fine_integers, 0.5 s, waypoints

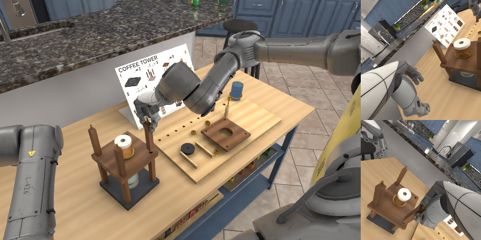R 595 19 297, 0 0 -100, 99 -11 0, 4, tips 16 36 134, 17 64 135, 7 49 68, -11 47 60. L 726 287 262, 0 0 -100, -77 63 0, 60, tips 12 -13 134, 26 -89 135, 7 -89 135, -11 -44 71. Base. Camera 186 463 836, 42 -64 -65, -83 -56 2
59453,1869,29671,23363,20987,-7,418,1622,3620,13377,1686,6431,13525,717,4885,6769,-1062,4696,6022,72603,28739,26198,13417,-28396,-46,5965,1244,-1289,13360,2565,-8873,13511,657,-8875,13505,-1073,-4379,7135,0,0,0

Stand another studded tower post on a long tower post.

59401,1591,29671,23363,20983,-7,0,1793,5630,12643,2018,4538,12786,711,4832,6805,-1060,4632,6033,72596,28688,26220,13437,-28385,-50,6011,1261,-1208,13363,2524,-8926,13490,655,-8864,13481,-1072,-4378,7145,-26,-50,1
